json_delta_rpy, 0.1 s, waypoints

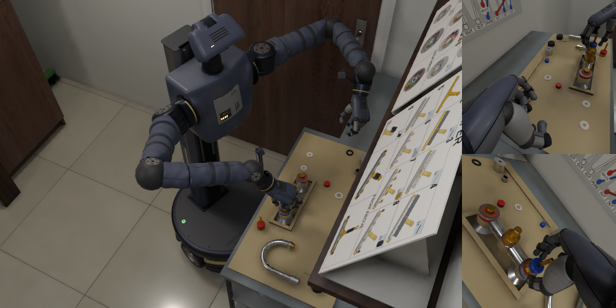R 506 -112 100, 0 0 -100, 75 66 0, 36, tips 15 21 124, 23 72 126, 6 73 126, -10 41 66, -21 39 60. L 456 252 140, -23 -44 -87, -88 47 0, 25, tips 16 -19 106, 16 -75 108, 6 -43 74, -10 -40 66, -21 -39 59. Base. Camera 1143 -833 1556, -49 40 -77, 69 73 -7

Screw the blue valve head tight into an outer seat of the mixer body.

{"right": {"position": {"x": 0.6, "y": 0.1, "z": -0.7}, "rotation": {"roll": 0.0, "pitch": 0.1, "yaw": 32.9}, "thumb": {"thumb_x": 0.1, "thumb_y": -1.2, "thumb_z": -0.7}, "index": {"index_x": 1.0, "index_y": -0.5, "index_z": 0.0}, "middle": {"middle_x": 0.0, "middle_y": -0.1, "middle_z": 0.0}, "ring": {"ring_x": 0.0, "ring_y": 0.0, "ring_z": -0.7}, "little": {"little_x": 0.5, "little_y": 0.1, "little_z": -0.5}}, "left": {"position": {"x": 0.2, "y": -0.7, "z": 0.2}, "thumb": {"thumb_x": 0.2, "thumb_y": 0.2, "thumb_z": -0.1}, "index": {"index_x": -0.2, "index_y": -0.2, "index_z": -0.1}, "middle": {"middle_x": 0.0, "middle_y": -0.2, "middle_z": -1.5}, "ring": {"ring_x": -0.1, "ring_y": -0.1, "ring_z": -0.5}, "little": {"little_x": 0.3, "little_y": 0.0, "little_z": 0.0}}, "base": {"forward": 0.8, "left": 0.0, "turn_left": -0.1}}
